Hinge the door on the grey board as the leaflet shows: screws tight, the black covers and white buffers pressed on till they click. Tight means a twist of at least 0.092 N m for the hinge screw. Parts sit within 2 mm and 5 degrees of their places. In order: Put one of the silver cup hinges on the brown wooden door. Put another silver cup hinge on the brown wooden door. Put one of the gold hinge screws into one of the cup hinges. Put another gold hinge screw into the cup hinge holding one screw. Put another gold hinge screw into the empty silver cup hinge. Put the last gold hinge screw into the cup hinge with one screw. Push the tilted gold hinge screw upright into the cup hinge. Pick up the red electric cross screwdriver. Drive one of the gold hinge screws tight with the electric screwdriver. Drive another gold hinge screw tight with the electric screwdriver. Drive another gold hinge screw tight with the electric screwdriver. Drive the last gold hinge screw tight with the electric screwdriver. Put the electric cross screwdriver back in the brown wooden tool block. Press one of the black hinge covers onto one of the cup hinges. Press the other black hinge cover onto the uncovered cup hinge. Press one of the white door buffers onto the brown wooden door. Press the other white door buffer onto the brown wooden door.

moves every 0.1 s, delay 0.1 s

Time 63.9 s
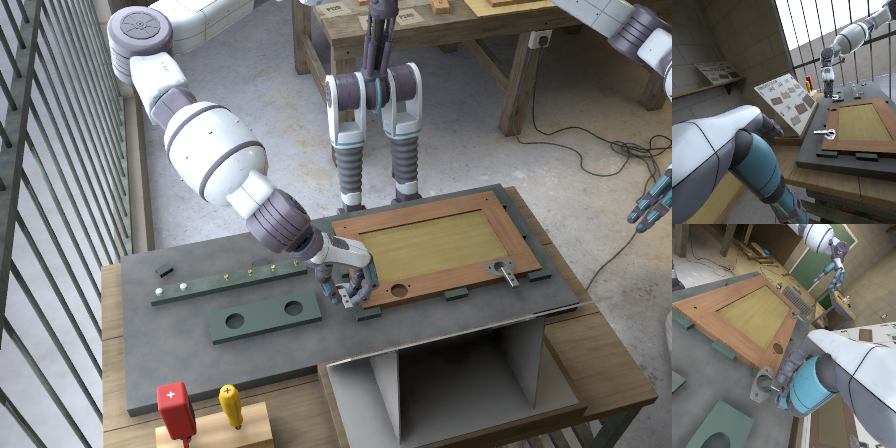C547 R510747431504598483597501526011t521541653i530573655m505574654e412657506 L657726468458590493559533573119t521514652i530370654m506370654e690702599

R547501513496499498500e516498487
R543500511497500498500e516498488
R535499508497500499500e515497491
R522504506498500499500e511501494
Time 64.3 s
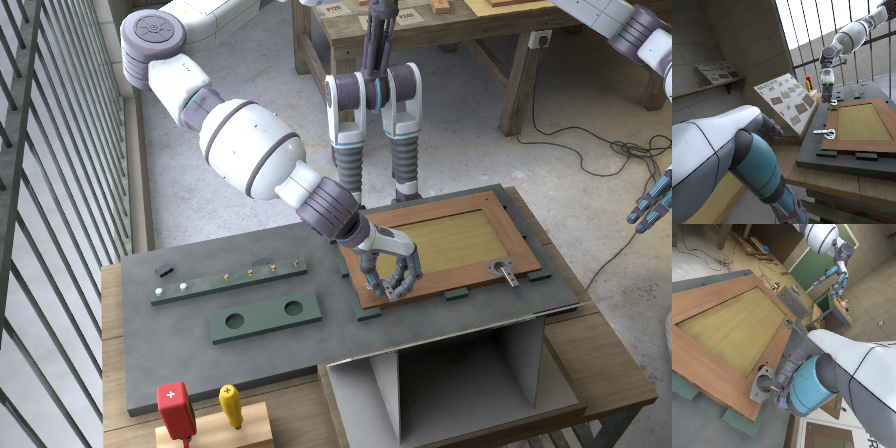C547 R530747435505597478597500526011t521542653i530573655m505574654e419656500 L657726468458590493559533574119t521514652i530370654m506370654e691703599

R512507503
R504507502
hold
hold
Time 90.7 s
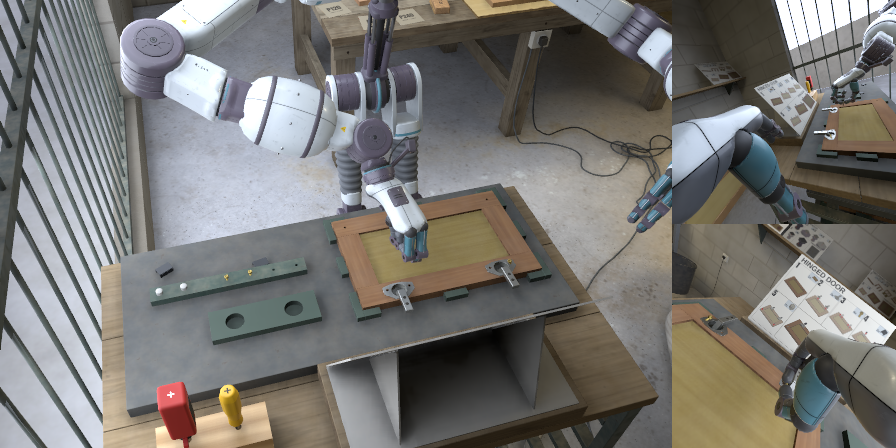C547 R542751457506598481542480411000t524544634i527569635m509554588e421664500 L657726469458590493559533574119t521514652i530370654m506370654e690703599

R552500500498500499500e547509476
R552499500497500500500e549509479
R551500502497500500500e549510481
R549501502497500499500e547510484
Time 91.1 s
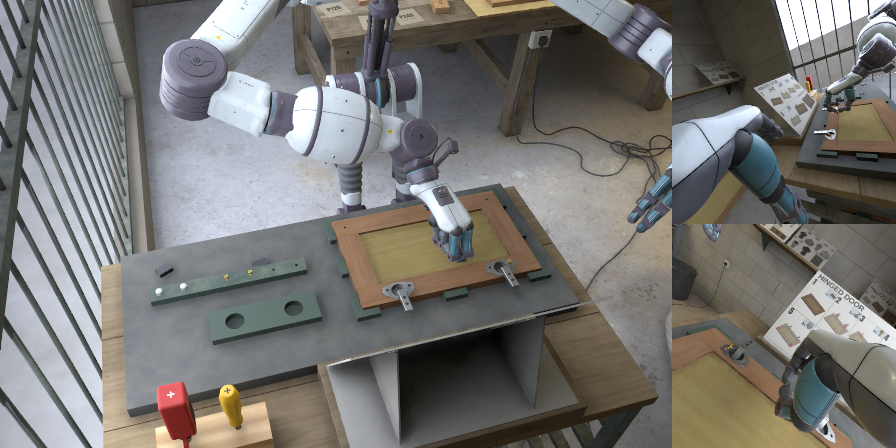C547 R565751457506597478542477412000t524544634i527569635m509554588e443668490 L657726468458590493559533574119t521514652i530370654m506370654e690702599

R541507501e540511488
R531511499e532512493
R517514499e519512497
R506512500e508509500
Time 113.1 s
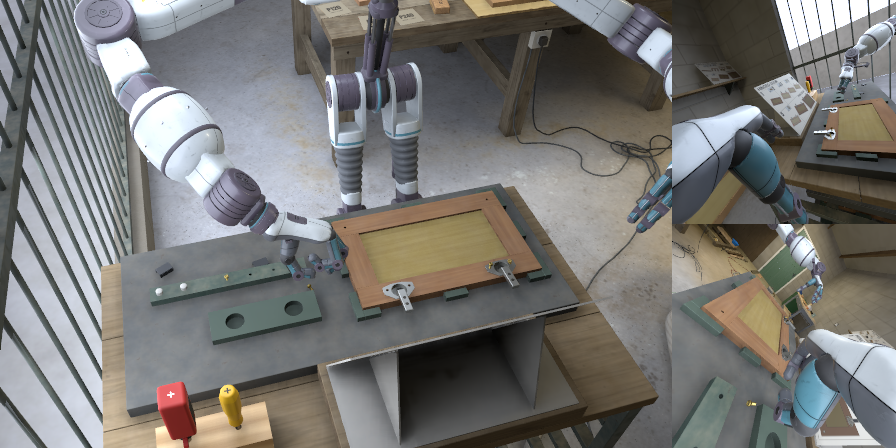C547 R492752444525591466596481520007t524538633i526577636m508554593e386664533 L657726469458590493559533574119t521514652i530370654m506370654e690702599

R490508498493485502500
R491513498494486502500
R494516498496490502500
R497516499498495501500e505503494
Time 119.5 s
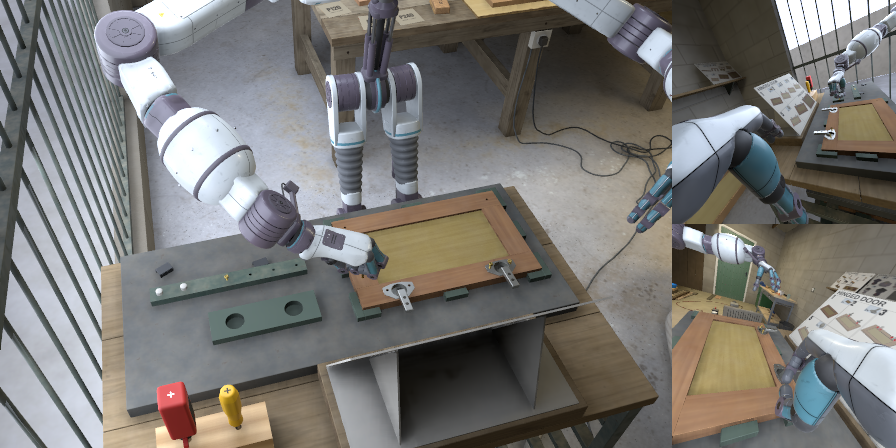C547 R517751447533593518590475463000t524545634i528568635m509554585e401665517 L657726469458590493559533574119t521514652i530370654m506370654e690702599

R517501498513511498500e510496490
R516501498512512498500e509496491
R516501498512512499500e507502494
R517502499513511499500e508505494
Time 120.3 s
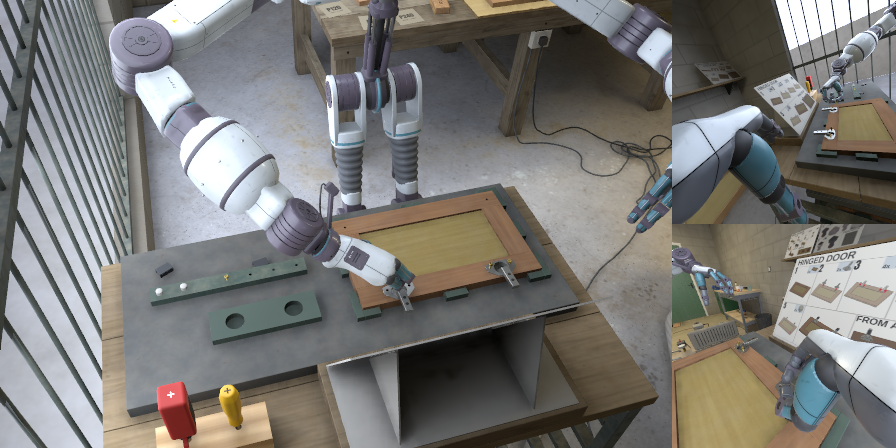C547 R532752446547579539570494428000t524545634i528568635m509554585e409665510 L657726469458590493559533574119t521514652i530370654m506370654e690702599

R515503499512510498500
R513507500510509498500
R510509499507507499500e506506496
R506511499504504500500e504510499
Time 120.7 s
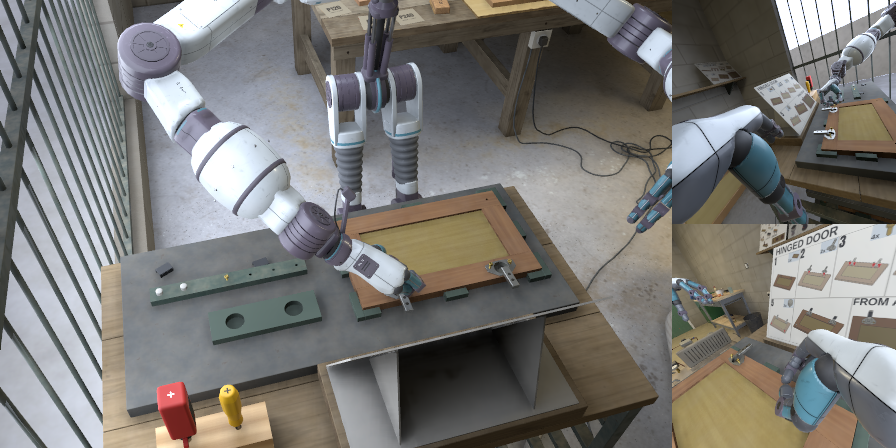C547 R538754446555571544559504420000t524545634i528568635m509554585e412667507 L657726469458590493559533574119t521514652i530370654m506370654e690702599

R502511501502502500500e502510500
R500505500e500505501
hold
hold
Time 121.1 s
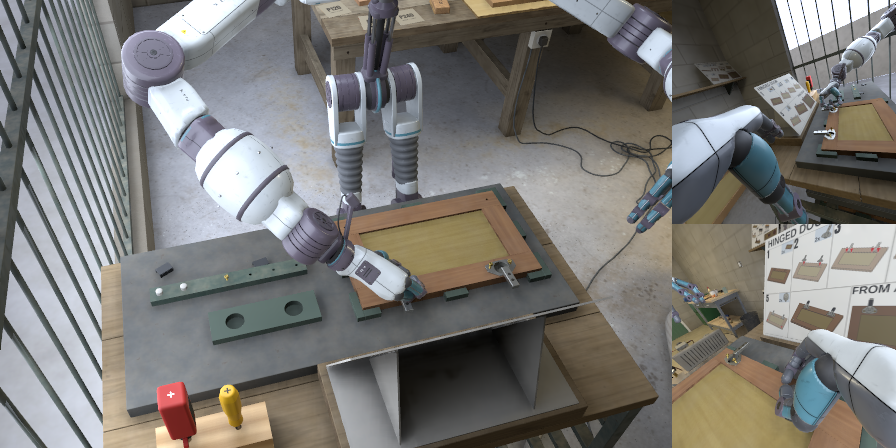C547 R539756446555571544558506419000t524545634i528568635m509554585e413669507 L657726468458590493559533573119t521514652i530370654m506370654e690702599

hold
R501501498
R501501497
R500502498
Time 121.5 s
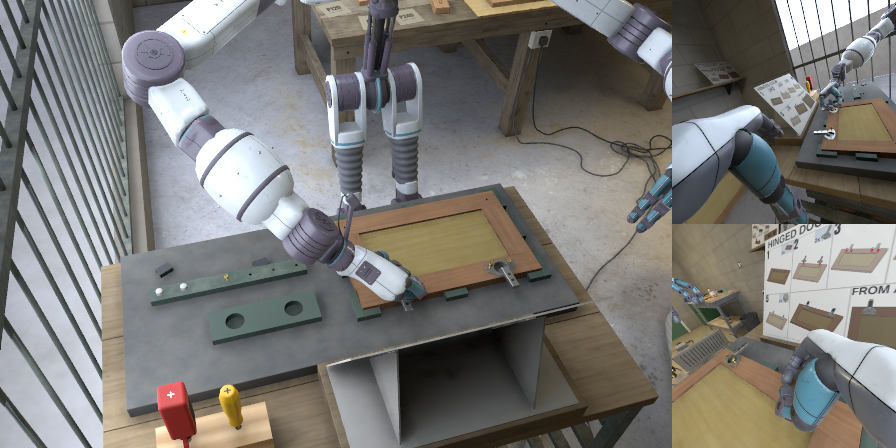C547 R539757446555571544558506419000t524545634i528568635m509554585e413670507 L657726469458590493559533574119t521514652i530370654m506370654e690702599

R499503499
R500502500
R501502500
R501502500500501499500
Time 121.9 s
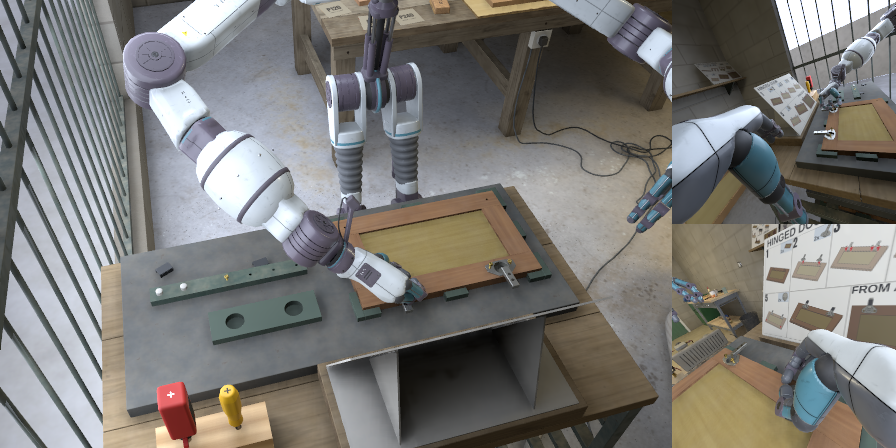C547 R539758445555571544558505419000t524545634i528568635m509554585e414670507 L657726469458590493559533574119t521514652i530370654m506370654e690702599

R501502500500500498500
R500501500501500496500
R499501500501500494500
R498502500t500503498i500498499
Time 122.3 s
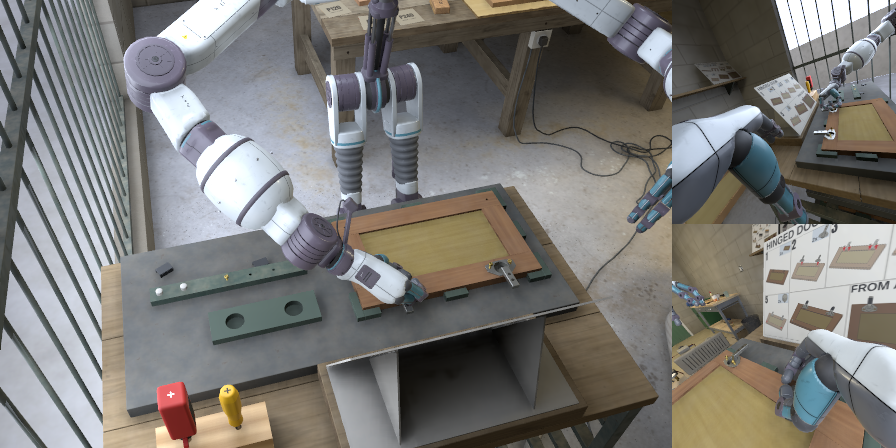C547 R539758445559567544558503419000t524545634i528568635m508554585e412675509 L657726469458590493559533574119t521514652i530370654m506370654e690702599

Ri500497499m500500499
hold
Rm500501498
Re498505502
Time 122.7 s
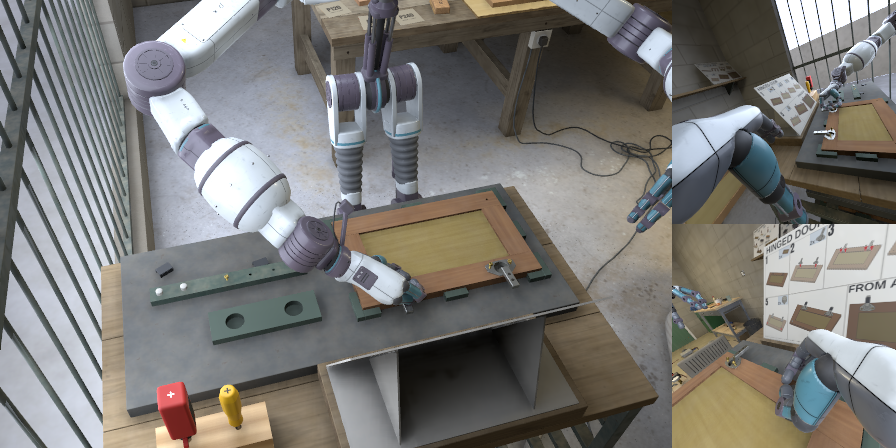C547 R539758445560567544558502419000t524545633i528568636m508554584e412676509 L657726469458590493559533574119t521514652i530370654m506370654e690702599

R500501501498500499500
R499500502495500498500
R499500502494500498500e493511510
R499500502494501498500
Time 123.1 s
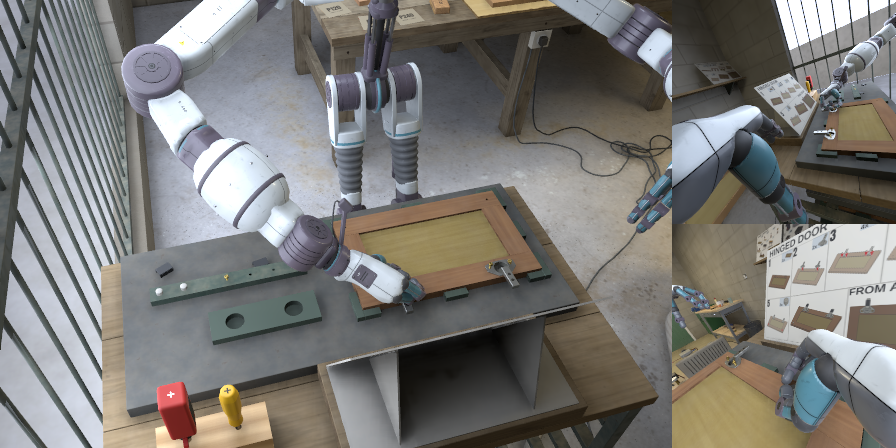C547 R539758445561569540558496419000t524545633i528568636m508555583e410680512 L657726468458590493559533574119t521514652i530370654m506370654e690702599

R500500502494501498500t500503499i500498499
R500501501494500498500m500499501
R500501501495500498500
R500501500497500498500
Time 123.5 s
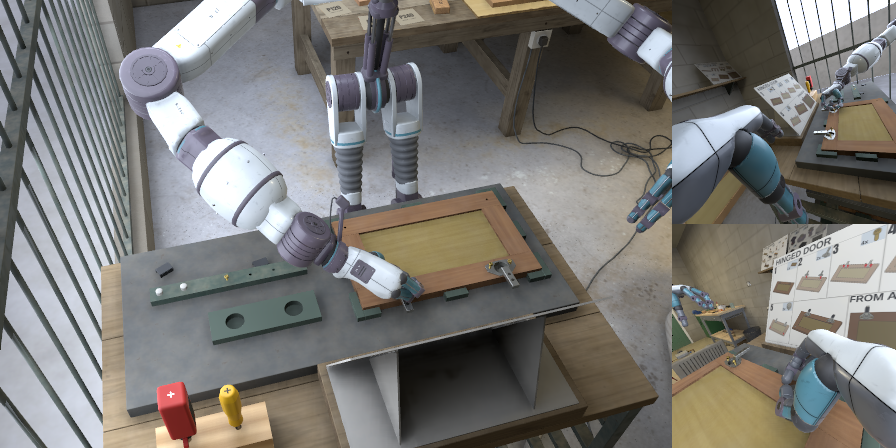C547 R539759446563570534558487419000t524545633i527568636m508554584e408683515 L657726469458590493559533574119t521514652i530370654m506370654e690702599

hold
hold
R500500500500500500500
hold
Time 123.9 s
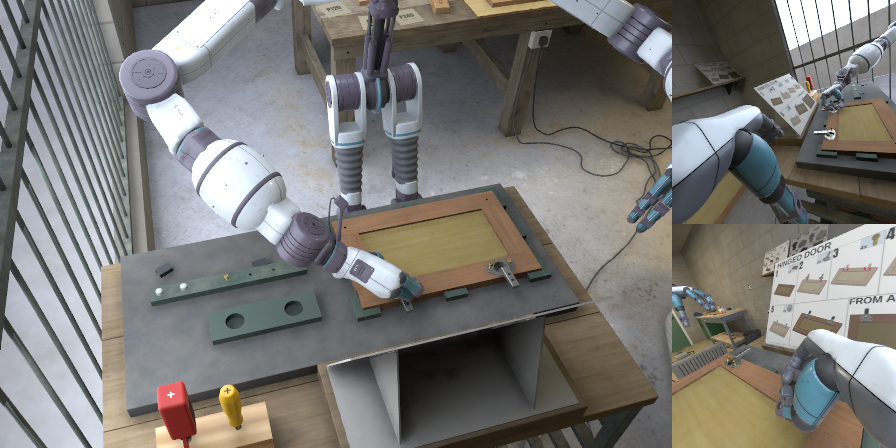C547 R539759446563570533558486420000t524545633i527568636m508554584e408685515 L657726469458590493559533574119t521514652i530370654m506370654e690702599

hold
R500500500498500500500
R500500500496500499500
R499500500496500499500
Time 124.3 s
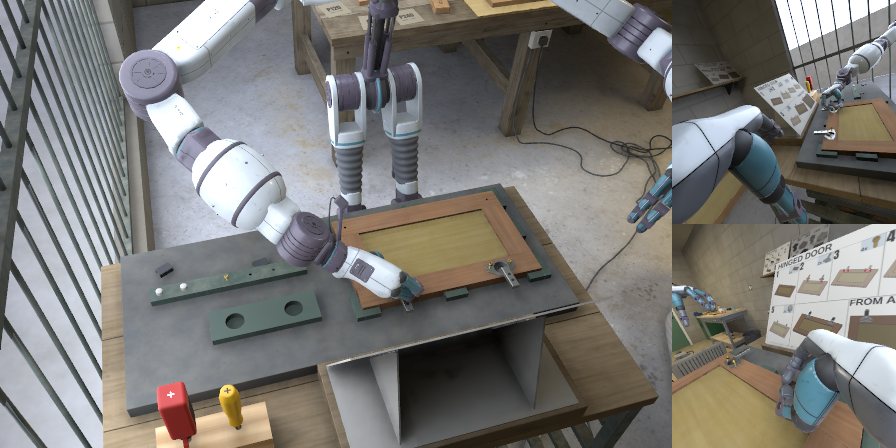C547 R539759446564571531558483420000t524545633i527568636m508554584e407685516 L657726469458590493559533574119t521514652i530370654m506370654e690702599

R499501499496500499500
R499501499497500499500m500500501
R500501499498500499500
hold
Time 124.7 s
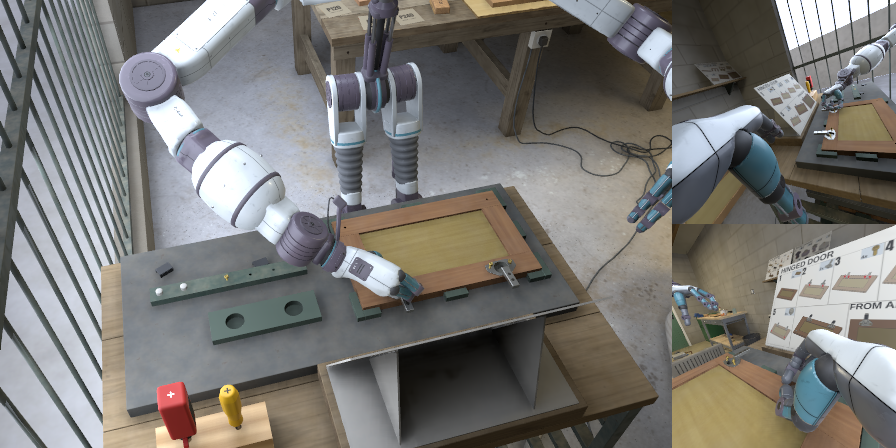C547 R539759445564571528558479421000t524545634i527568636m508554585e407688518 L657726469458590493559533574119t521514652i530370654m506370654e690702599

hold
Rt500502499
Rt500501500i500499500
Rt500499500i500501500
hold
Rt500499500i500502500
Rt500498500i500502500
Rt500496500i499504500
Rt500494500i499508500m500500502
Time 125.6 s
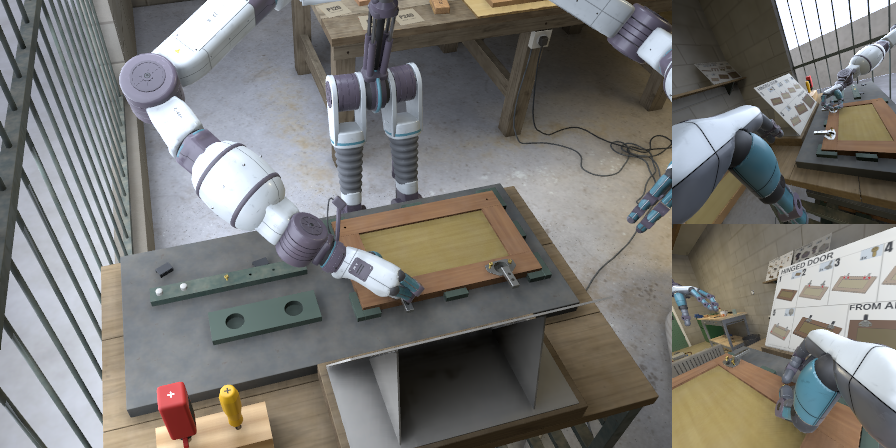C547 R539759445565571528558479421000t524543634i527570636m508554585e407688518 L657726469458590493559533574119t521514652i530370654m506370654e690702599

Rt500496500m500500503
Rt501499500
Rm500500505
Rm500500505
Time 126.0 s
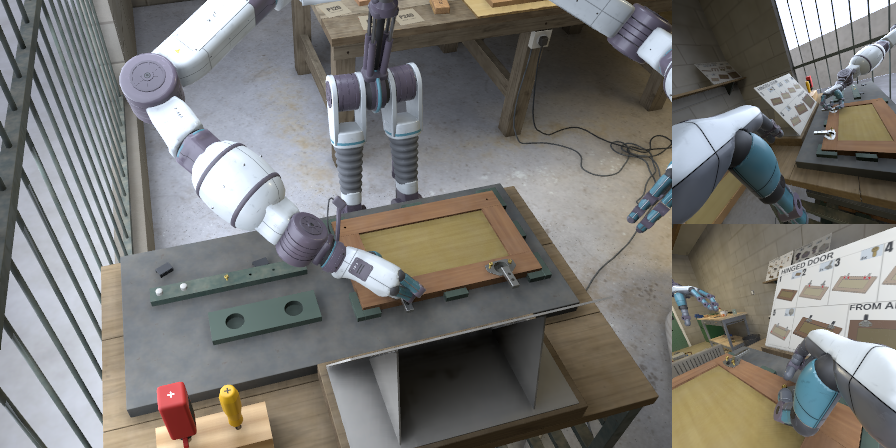C547 R539759445565571528558479421006t524539634i526577636m508554588e407688518 L657726469458590493559533574119t521514652i530370654m506370654e690702599

hold
R500499500
R500498500
R499497500
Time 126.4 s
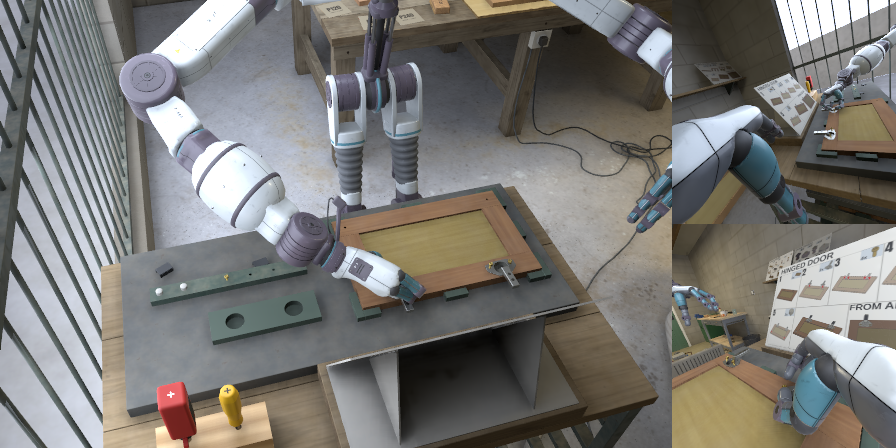C547 R539759445565571528558479421006t524539634i526577636m508554593e406688518 L657726469458590493559533574119t521514652i530370654m506370654e690702599

R499495500
R500493500
R500492501
R499489501
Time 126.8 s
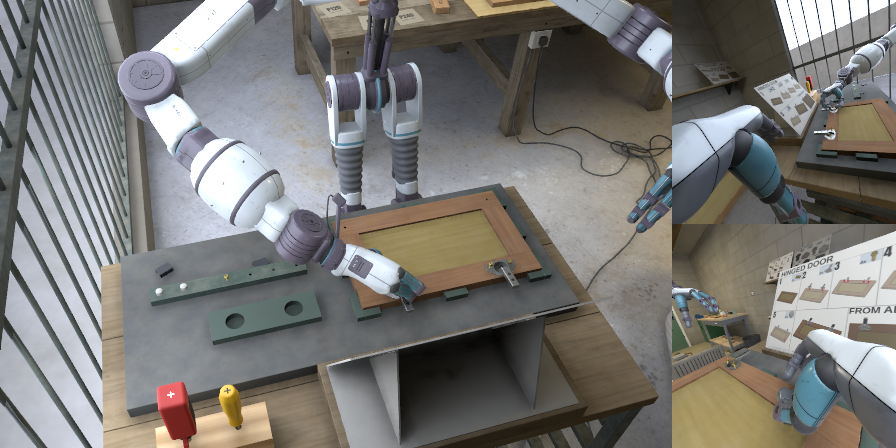C547 R539756445565571528558479421006t524539634i526577636m508554593e406686518 L657726469458590493559533574119t521514652i530370654m506370654e690702599

R495485500500501501500t500499499i500501499
R483485501498502504500t500498499
R469488503497503507500
R457492504497503509500t500499500e476463513
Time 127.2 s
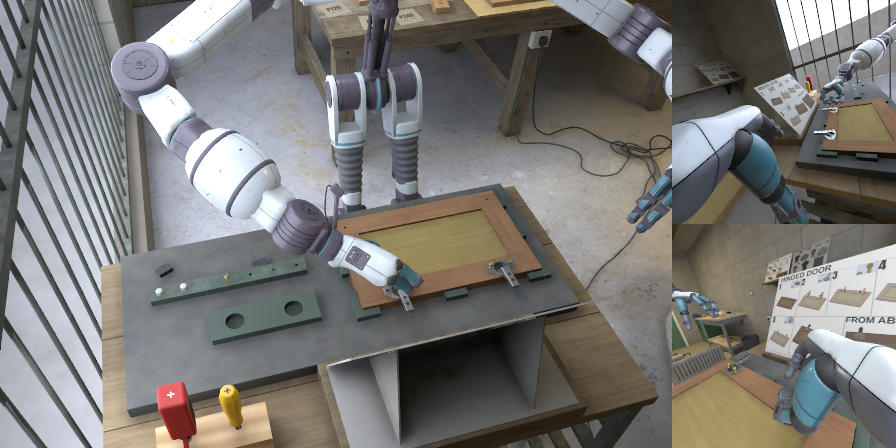C547 R533751445562574525556479420007t524538633i526578635m508554593e400677520 L657726468458590493559533574119t521514652i530370654m506370654e690702599

R451496504496504511500e476462516
R449499504496504511500e476464520
R449499504496504511500e478468522
R448499504496505512500
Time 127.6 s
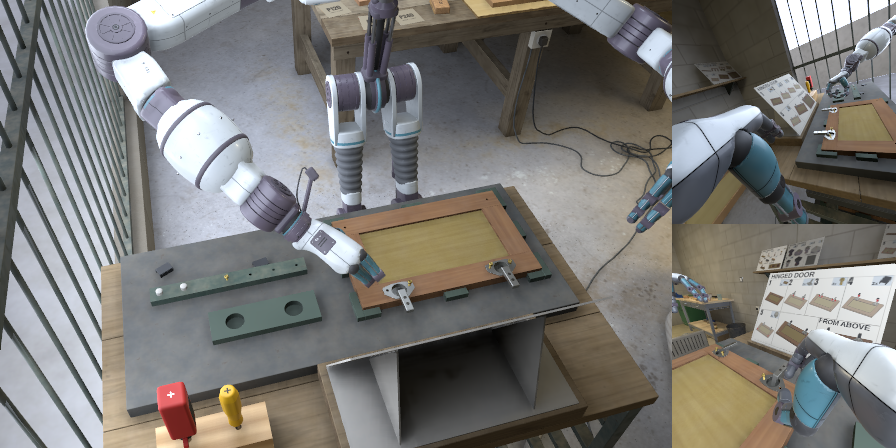C547 R512749447552584516554483418008t524538633i526578635m508554593e389661529 L657726469458590493559533573119t521514652i530370654m506370654e690702599

R448499504496504512500
R449499503496504512500
R449500503496505512500
R449499503496505512500
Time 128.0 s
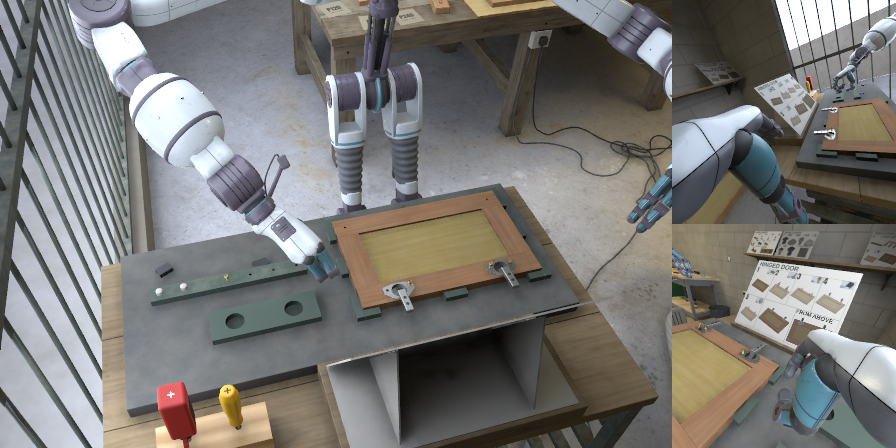C547 R488749449538592507551486415008t524538633i526578635m508554593e380655542 L657726469458590493559533574119t521514652i530370654m506370654e690702599

R448499503496504512500
R449500504496504512500
R449500504496505512500
R449500503496505512500
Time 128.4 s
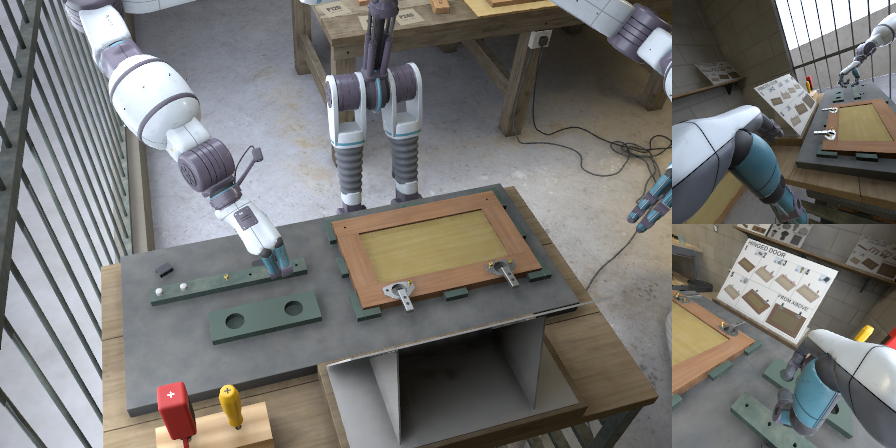C547 R465749450521598499547489412008t524538633i526578635m508554593e373655556 L657726469458590493559533574119t521514652i530370654m506370654e690702599

R451501503496504512500
R460508503497503510500
R472516502498503507500
R485519500499502504500
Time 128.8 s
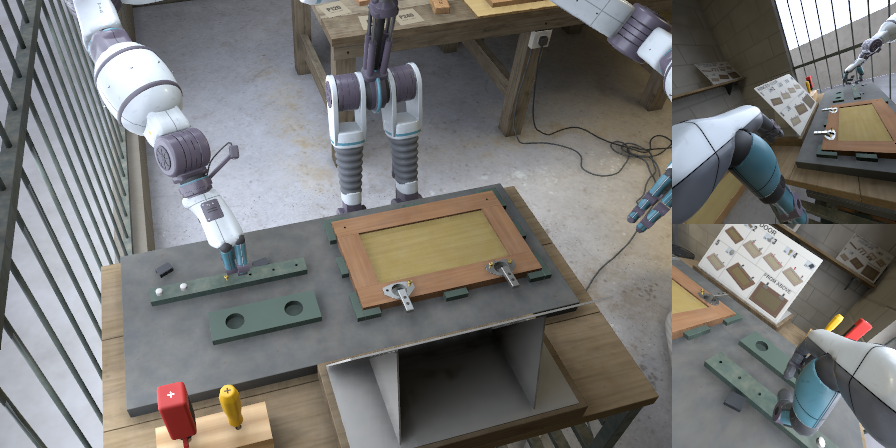C547 R445751451506600493543491410008t524538633i526578635m508554593e370655565 L657726469458590493559533573119t521514652i530370654m506370654e690702599

R495516499
R499508499
R500502500
R500500501
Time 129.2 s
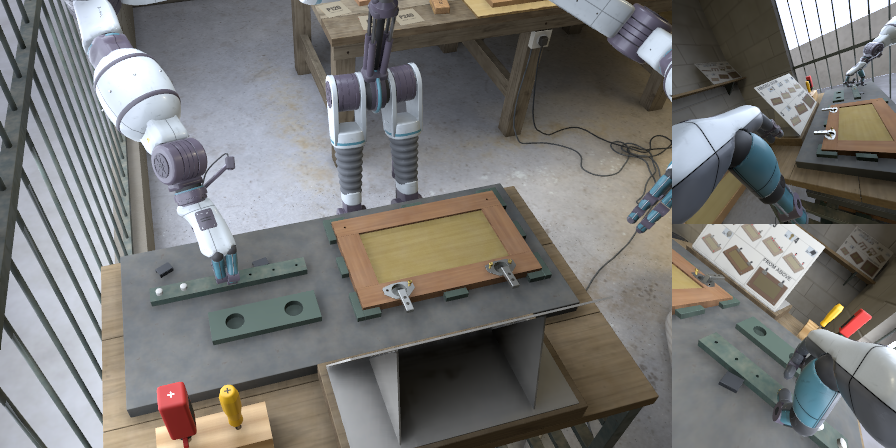C547 R442757451504600493542492410008t524538633i526578635m508554593e370655564 L657726468458590493559533574119t521514652i530370654m506370654e690702599

hold
R500501500
R500504499
R499508499
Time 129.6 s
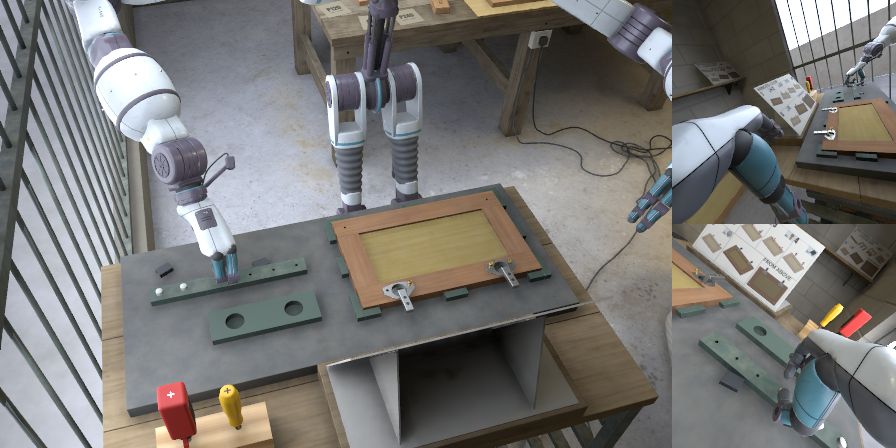C547 R442757451504600492542492410008t524538633i526578635m508554593e370655563 L657726469458590493559533574119t521514652i530370654m506370654e690702599

R499510499
R500509500
R500507500499500500500
R500506500
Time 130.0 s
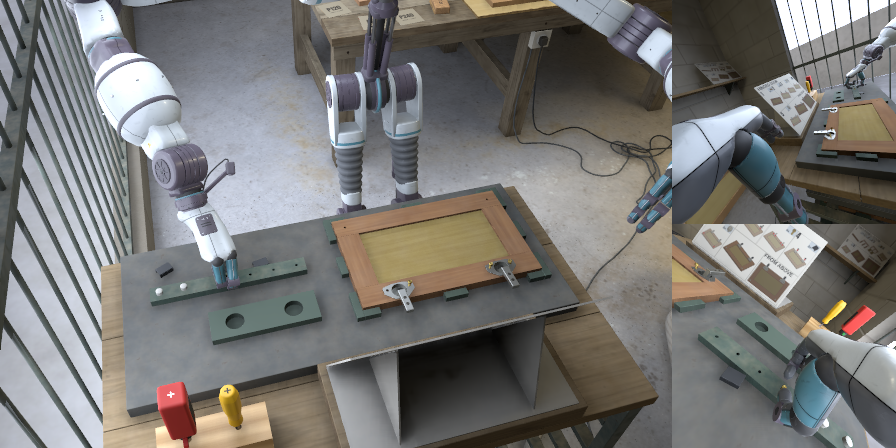C547 R442761451504600492542492410008t524538633i526578635m508554593e371656562 L657726469458590493559533574119t521514652i530370654m506370654e690702599

R500504500
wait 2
R500501500
Rt500502500i500499500
Rt500505500i500496500
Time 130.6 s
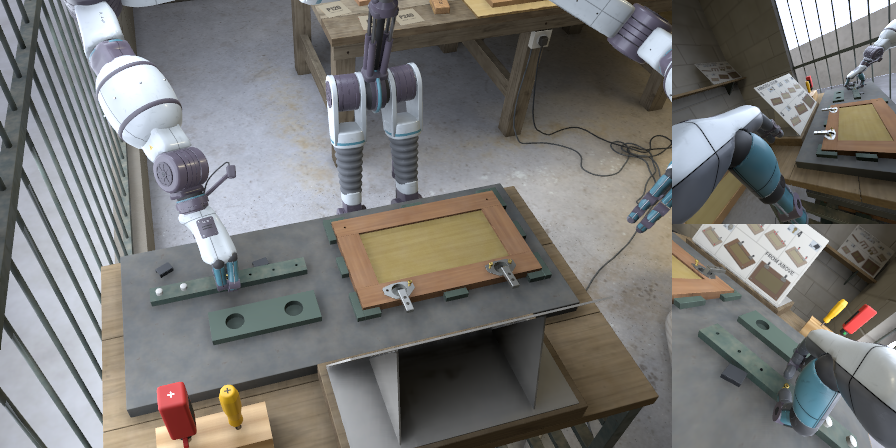C547 R442763451503600492542491410008t524538633i526578635m508554593e371656561 L657726469458590493559533574119t521514652i530370654m506370654e690702599

hold
Rt500504500i501496500
Ri501496500
Rt500502500i501496500
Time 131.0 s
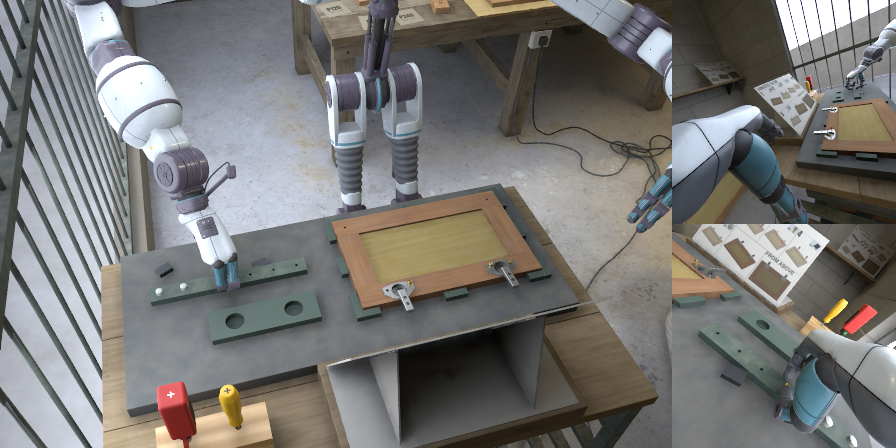C547 R442763451503600492542491410001t524543633i527574635m508554593e371656561 L657726469458590493559533574119t521514652i530370654m506370654e690702599

Rt500503500i500496500
Rt500503500i500496500
Rt500499500i500496500
Rt500500499i500499499m500500499
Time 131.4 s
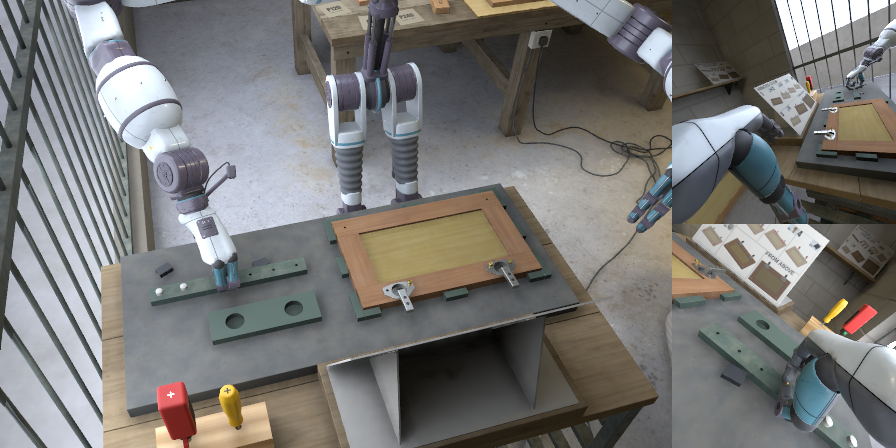C547 R442763451503600492542491410000t524545633i527570635m508554593e371656561 L657726469458590493559533574119t521514652i530370654m506370654e690702599

Rt500501499m500500497
Rt500504499i500499499m500499496
Rm500500496
Rt500502500m500500496
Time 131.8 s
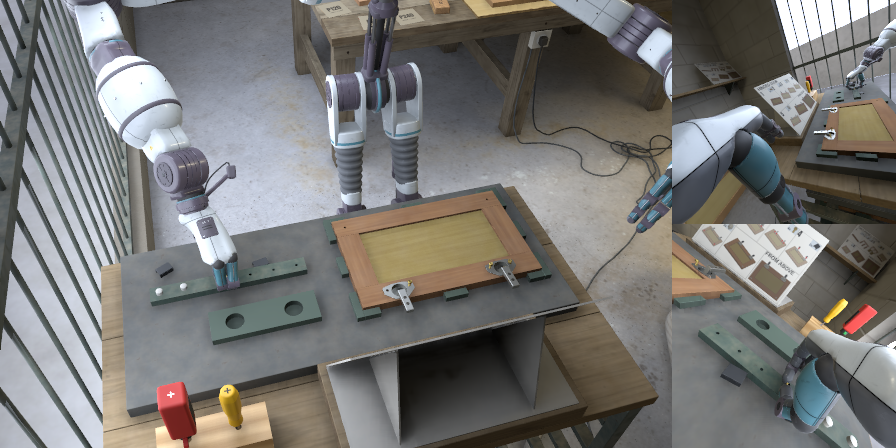C547 R442763451503600492542491410000t524545633i527570635m508554590e371656561 L657726469458590493559533574119t521514652i530370654m506370654e690702599

hold
Rm500500498
R499499499
R499497500
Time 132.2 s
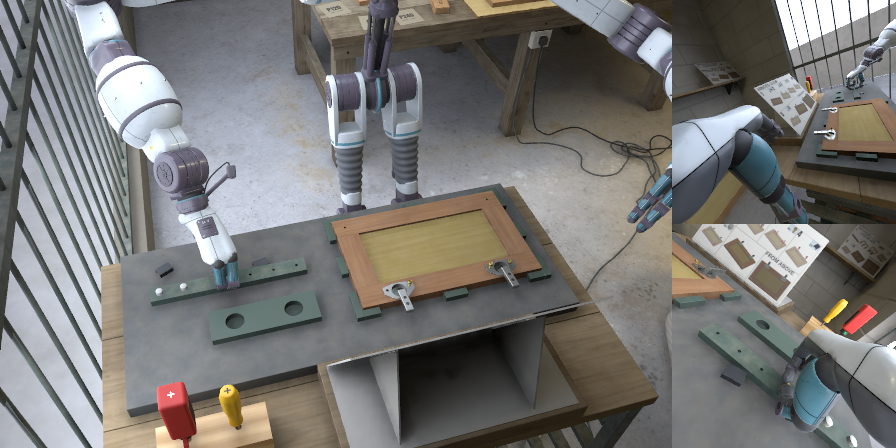C547 R442763451503600492542491410000t524545633i527569635m509554586e371656561 L657726469458590493559533574119t521514652i530370654m506370654e690702599

R500496500
R500495500
R500493500
R500491500
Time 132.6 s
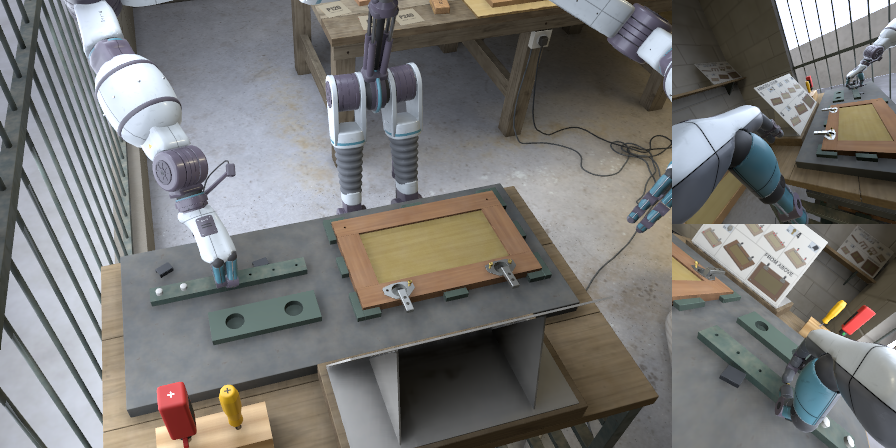C547 R442761451503600492542491410000t524545633i527569635m509554586e371656562 L657726469458590493559533574119t521514652i530370654m506370654e690702599

R501488500
R504484500
R515482499
R527483497499500500500
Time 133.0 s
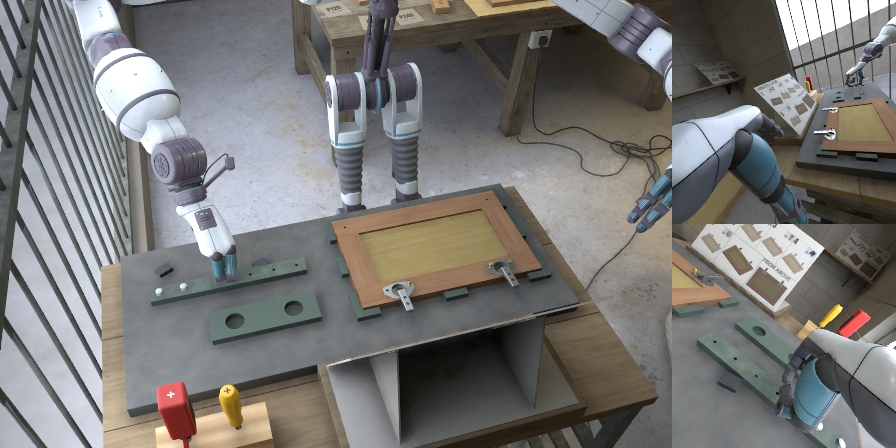C547 R443755451503600492542491410000t524545633i527569635m509554586e370655564 L657726469458590493559533574119t521514652i530370654m506370654e690702599

R540489496497500499500
R550497495497500499500e511498470
R553500495497500500500
R556499494496500500500
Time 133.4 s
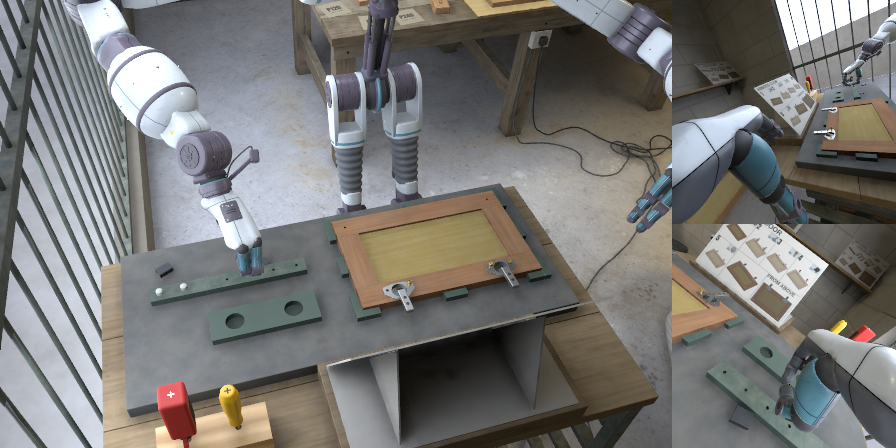C547 R461751449504599489542488410000t524545633i527569635m509554586e375655552 L657726469458590493559533574119t521514652i530370654m506370654e690702599

R555500496496500499500
R553500496497499499500
R553500496497499499500e525504461
R553500496496500499500e527503461
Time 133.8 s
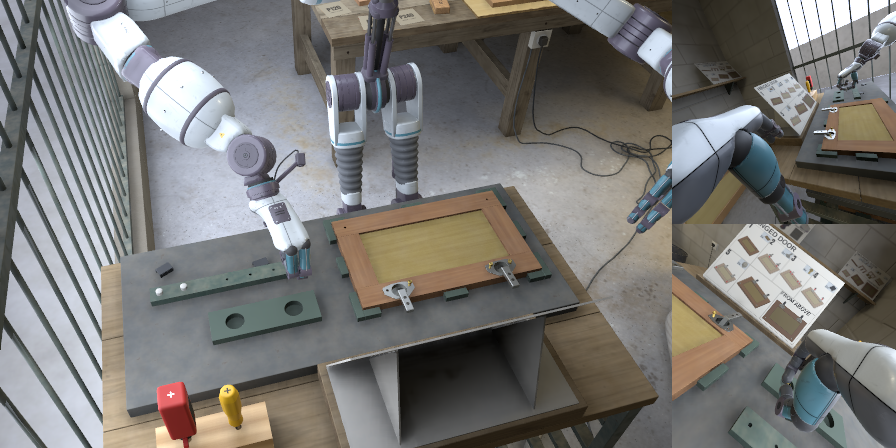C547 R485751446505599484542483411000t524545633i527569635m509554586e384656536 L657726469458590493559533574119t521514652i530370654m506370654e690702599

R553500496496500499500
R553500496497500500500
R553500495497500500500
R551501495496500499500e534509465
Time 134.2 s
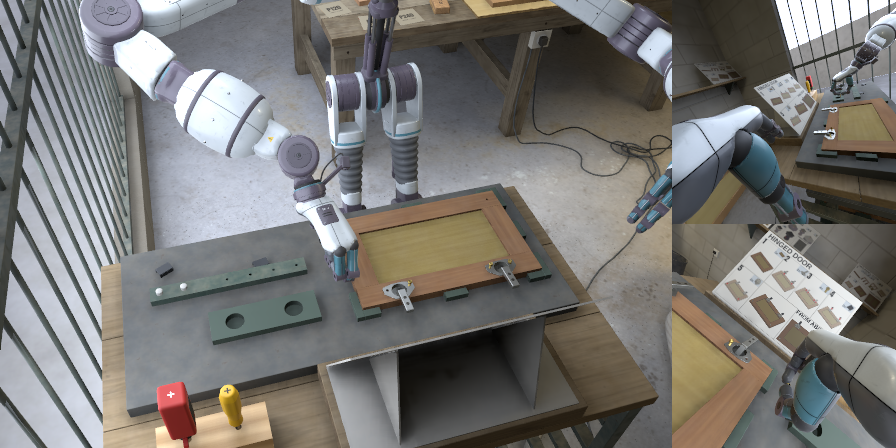C547 R508751444506598479542479412000t524545633i527569635m509554586e397659519 L657726469458590493559533574119t521514652i530370654m506370654e690702599

R543507497e531509471
R533511497497500500500e526511478
R519512498
R507514501
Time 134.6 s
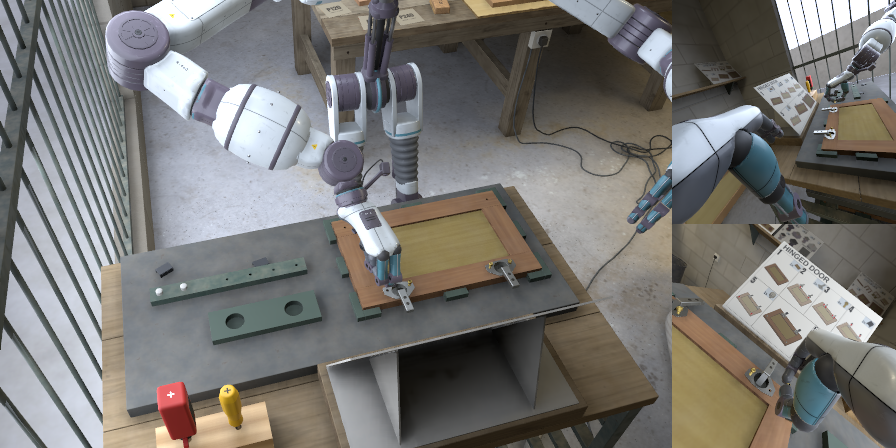C547 R526754442506597475542475413000t524545633i527569635m509554586e409663509 L658726468458590493559533573119t521514652i530370654m506370654e690702599

R500509500
hold
hold
hold
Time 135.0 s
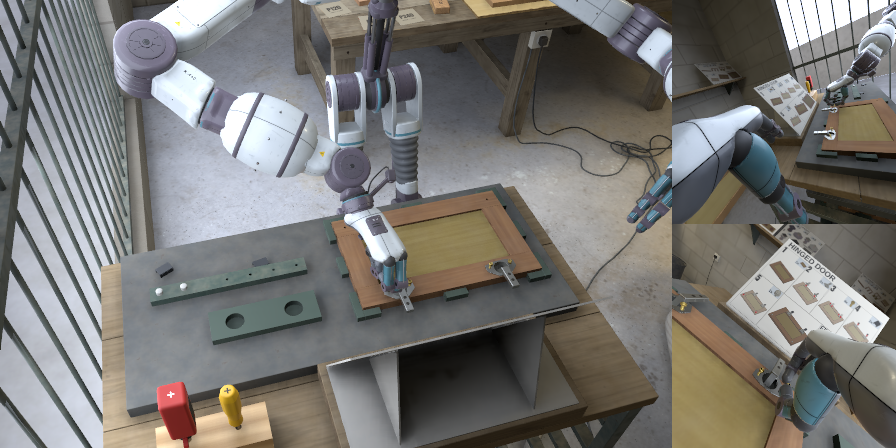C547 R526757442506597475542475413000t524545633i527569635m509554586e409665509 L657726469458590493559533573119t521514652i530370654m506370654e690702599

R501501501499500499500
R502502501498500499500
R501503501
R500503500499500500500
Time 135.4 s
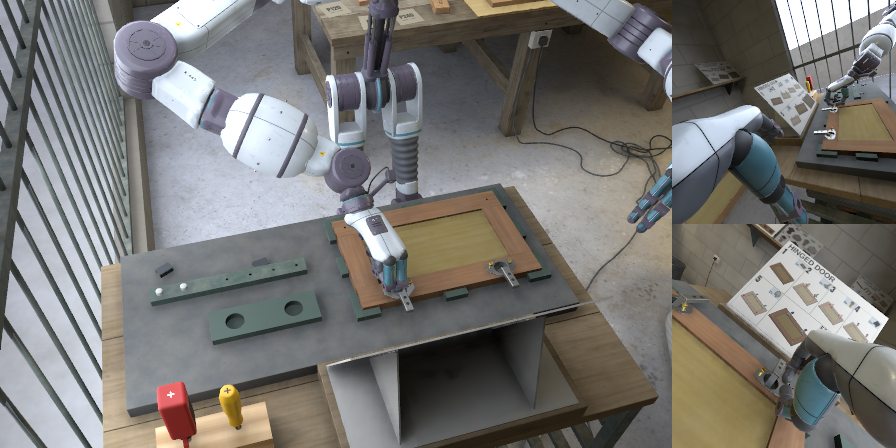C547 R527758443507596473542473413000t524545633i527569635m509554586e409666509 L657726469458590493559533574119t521514652i530370654m506370654e690702599

R500503500
R500502501t501502499
R500501501
R499501501501500500500
